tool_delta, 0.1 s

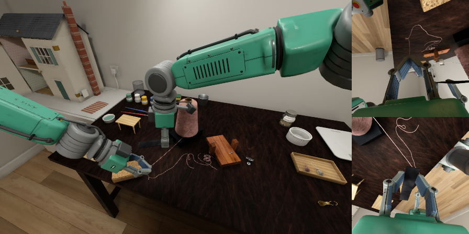R -35 346 335, -3 100 0, 5 0 -100, 27. L -92 409 264, 73 68 4, -6 0 100, 0. Base. Camera 514, 0 60 80, 100 0 0

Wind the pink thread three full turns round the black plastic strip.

R501499500500500500491 L499499501500500500500 B500500500
